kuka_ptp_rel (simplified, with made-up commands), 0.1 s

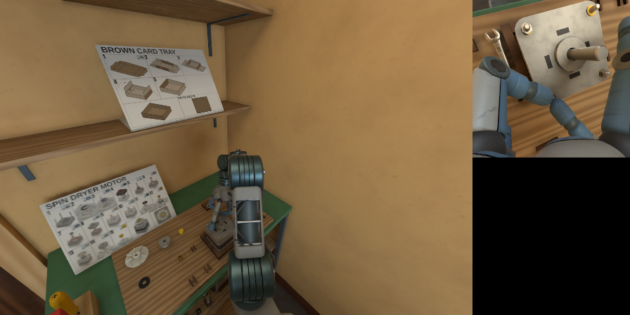R joints -3 21 28 94 -37 77 -33, 544 -11 100, -31 25 -92, 65 76 -1, 3, tips 0 -11 128, 109 0 150, 0 11 128, -109 0 150. Torso joints 580. Base. Camera 24 129 728, 80 -33 -50, -38 -93 0

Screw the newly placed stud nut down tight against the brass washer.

PTP_REL {A1 -0.60, A2 3.26, A3 -2.98, A4 4.65, A5 0.47, A6 -5.20, A7 8.02}
GRIP(0.0)
SET_index({index_x -2.1, index_y 0.0, index_z 0.7})
SET_ring({ring_x 2.0, ring_y 0.0, ring_z 0.6})
